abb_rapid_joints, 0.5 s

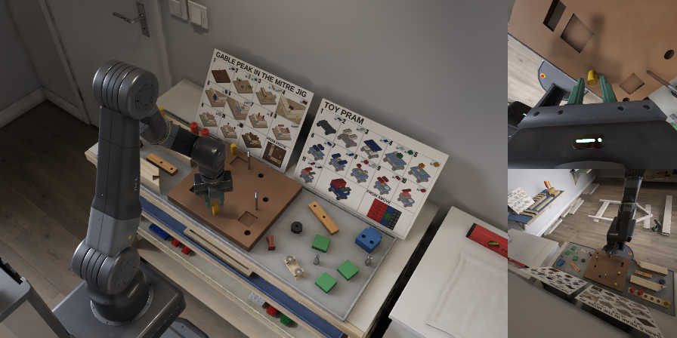R joints -8 34 109 0 37 -37, 441 -9 90, 0 0 -100, 70 -71 -1, 29. Torso joints 470. Base. Camera -173 -611 1226, 53 39 -75, 59 -80 0
MoveAbsJ [-8.3,34.4,109.1,0.5,36.5,-36.9], vmax, fine, tool0;
g_MoveTo 29.5;
Set_torso [470.1];
Set_base [0.0,0.0,0.0];

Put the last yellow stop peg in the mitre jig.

MoveAbsJ [-16.9,32.1,101.0,0.3,46.8,-20.8], vmax, fine, tool0;
g_MoveTo 45.5;
Set_base [0.0,-0.1,0.0];
